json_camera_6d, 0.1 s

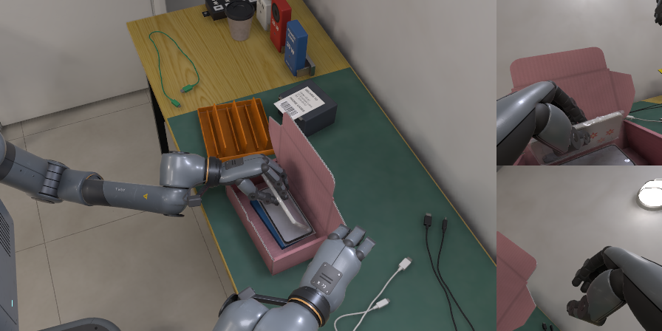R 160 139 948, 41 -8 91, 45 -85 -28, 22, tips 17 27 123, 25 66 125, 6 66 124, -14 66 121. L 66 63 1200, 71 60 38, -70 65 28, 5, tips 17 -33 123, 24 -55 125, 6 -55 125, -13 -55 121. Base. Camera 1861, 0 -61 -79
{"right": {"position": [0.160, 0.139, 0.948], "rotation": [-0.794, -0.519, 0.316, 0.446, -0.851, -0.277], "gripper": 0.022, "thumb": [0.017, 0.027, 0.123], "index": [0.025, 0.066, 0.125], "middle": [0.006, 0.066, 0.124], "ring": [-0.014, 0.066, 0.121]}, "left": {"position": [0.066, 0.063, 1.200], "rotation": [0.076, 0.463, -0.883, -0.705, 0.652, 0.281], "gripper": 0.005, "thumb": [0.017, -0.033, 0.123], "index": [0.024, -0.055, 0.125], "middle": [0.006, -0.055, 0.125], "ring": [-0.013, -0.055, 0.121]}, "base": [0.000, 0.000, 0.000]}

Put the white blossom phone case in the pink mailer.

{"right": {"position": [0.160, 0.139, 0.948], "rotation": [-0.795, -0.519, 0.316, 0.445, -0.851, -0.277], "gripper": 0.022, "thumb": [0.017, 0.027, 0.123], "index": [0.025, 0.066, 0.125], "middle": [0.006, 0.067, 0.124], "ring": [-0.015, 0.066, 0.121]}, "left": {"position": [0.069, 0.070, 1.212], "rotation": [0.085, 0.463, -0.883, -0.708, 0.651, 0.273], "gripper": 0.000, "thumb": [0.018, -0.039, 0.122], "index": [0.024, -0.051, 0.123], "middle": [0.006, -0.053, 0.124], "ring": [-0.013, -0.054, 0.120]}, "base": [0.000, 0.000, 0.000]}
